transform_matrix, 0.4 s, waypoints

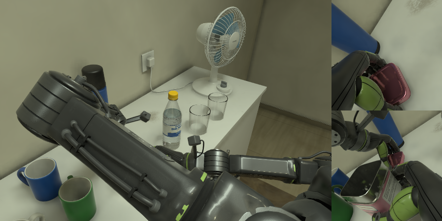R 433 341 52, -20 90 -38, 98 22 0, 68, tips 14 5 125, 21 88 126, 4 89 125, -13 88 122, -28 87 109. L 577 416 14, 0 0 -100, -97 -23 0, 80, tips 15 2 124, 21 -93 126, 4 -92 125, -13 -91 121, -28 -92 108. Camera -72 346 585, 83 -13 -55, -15 -99 2
right matrix: -0.079 0.976 -0.202 0.433 0.371 0.217 0.903 0.341 0.925 -0.004 -0.379 0.052; gripper: 0.068; thumb: 0.014 0.005 0.125; index: 0.021 0.088 0.126; middle: 0.004 0.089 0.125; ring: -0.013 0.088 0.122; little: -0.028 0.087 0.109
left matrix: 0.229 -0.973 -0.004 0.577 -0.973 -0.229 0.000 0.416 -0.002 0.004 -1.000 0.014; gripper: 0.080; thumb: 0.015 0.002 0.124; index: 0.021 -0.093 0.126; middle: 0.004 -0.092 0.125; ring: -0.013 -0.091 0.121; little: -0.028 -0.092 0.108

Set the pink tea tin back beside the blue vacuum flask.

right matrix: -0.078 0.976 -0.203 0.433 0.370 0.217 0.903 0.341 0.926 -0.004 -0.378 0.052; gripper: 0.053; thumb: 0.016 0.037 0.121; index: 0.020 0.070 0.125; middle: 0.004 0.081 0.125; ring: -0.012 0.083 0.122
left matrix: 0.229 -0.973 -0.013 0.573 -0.973 -0.229 -0.001 0.415 -0.002 0.013 -1.000 0.050; gripper: 0.094; thumb: 0.015 0.009 0.124; index: 0.021 -0.100 0.126; middle: 0.004 -0.103 0.124; ring: -0.013 -0.103 0.121; little: -0.028 -0.102 0.103
